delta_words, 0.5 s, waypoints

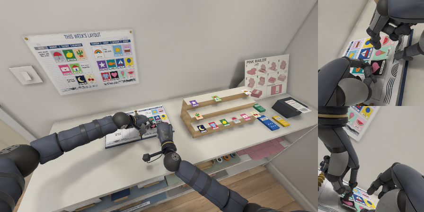R -7 545 428, -21 65 73, -5 -75 66, 15, tips 13 23 126, 16 65 126, 6 43 74, -10 40 66, -22 39 60. L -83 586 443, 5 100 6, -54 8 -83, 0, tips 33 -78 94, 26 -101 124, 6 -41 64, -10 -37 59, -22 -38 54. Base. Head -9 42. Camera 605, 0 67 74, 100 0 0

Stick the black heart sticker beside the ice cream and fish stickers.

R right 101 up 58 away 8 tipaway 0 close 6t502506499i500499500m500500500r500500500l500500500 L right 4 down 1 near 15 tipnear 2 cw 1 tipleft 2t500500500i502500500m500500500r500500500l500500501 B500500500
